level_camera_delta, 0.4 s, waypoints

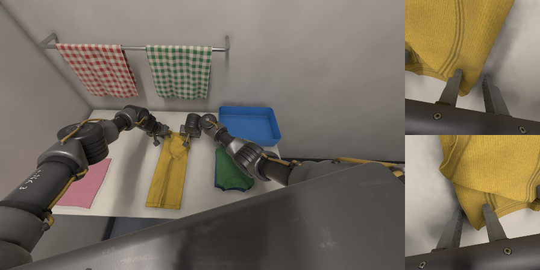R -83 740 486, -19 95 26, -98 -21 4, 33. L -218 739 490, 21 94 25, -98 21 3, 33. Base. Head -15 56. Camera 759, 0 83 56, 100 0 0

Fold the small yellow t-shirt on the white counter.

R500503500500500500500 L501504500500500500500 B500500500 E500500
